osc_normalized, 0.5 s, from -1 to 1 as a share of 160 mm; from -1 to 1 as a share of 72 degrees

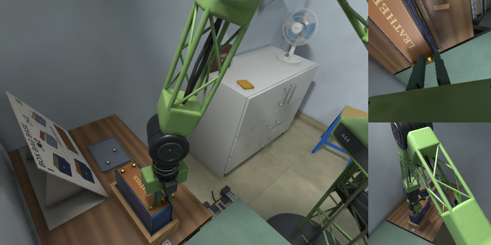R 784 74 147, 0 0 -100, -93 -37 0, 21. Base. Camera 810 444 730, -13 -77 -62, -99 8 9

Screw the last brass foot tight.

[0.000, 0.000, 0.000, 0.000, 0.001, 0.618, 0.59, 0.000, 0.000, 0.000]
